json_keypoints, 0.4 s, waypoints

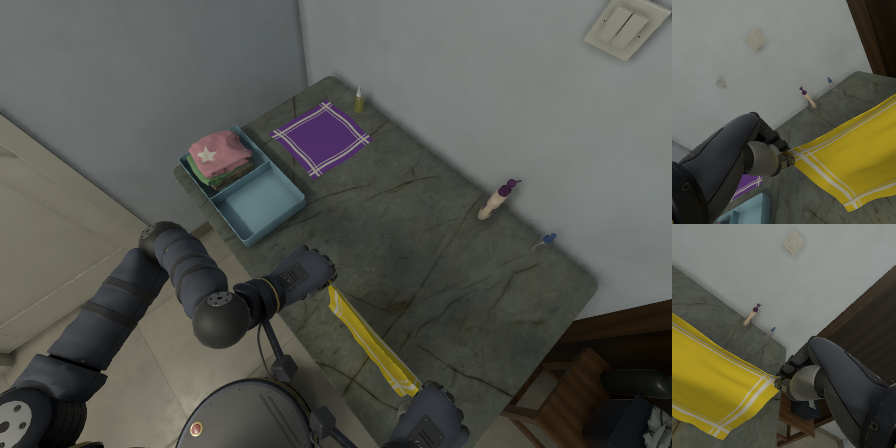R 552 -131 313, 34 0 -94, 94 0 34, 0, tips 15 41 125, 18 52 126, 6 45 63, -10 43 56, -22 41 51. L 553 116 313, 34 0 -94, -94 0 -34, 0, tips 16 -39 125, 18 -54 126, 6 -45 63, -10 -43 56, -22 -42 51. Base. Camera 469 -21 876, 27 35 -90, 76 -65 -2
{"right": {"points": [511.7, -131.0, 425.5, 542.9, -131.0, 309.1, 561.8, -131.0, 315.9], "thumb": [15.0, 41.2, 124.6], "index": [17.9, 51.8, 125.9], "middle": [6.3, 44.8, 62.6], "ring": [-10.1, 43.1, 55.9], "little": [-21.7, 41.4, 51.0]}, "left": {"points": [512.0, 116.4, 425.6, 543.8, 116.0, 309.5, 562.6, 116.0, 316.3], "thumb": [15.9, -39.5, 125.4], "index": [17.6, -53.5, 126.3], "middle": [6.4, -45.0, 62.7], "ring": [-10.0, -43.1, 55.9], "little": [-21.8, -41.8, 51.0]}, "base": [0.0, 0.0, 0.000]}

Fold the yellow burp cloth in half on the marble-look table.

{"right": {"points": [511.6, -130.9, 425.1, 542.9, -130.9, 308.8, 561.7, -130.8, 315.6], "thumb": [16.8, 60.6, 117.4], "index": [19.8, 32.8, 117.8], "middle": [6.3, 44.6, 62.7], "ring": [-10.2, 43.4, 55.7], "little": [-21.0, 40.6, 51.7]}, "left": {"points": [511.8, 116.3, 425.0, 543.6, 115.9, 308.9, 562.4, 115.9, 315.8], "thumb": [17.2, -61.3, 116.8], "index": [19.8, -31.9, 117.4], "middle": [6.5, -44.3, 62.8], "ring": [-10.2, -43.3, 55.8], "little": [-21.3, -41.3, 51.4]}, "base": [0.2, 0.0, 0.000]}
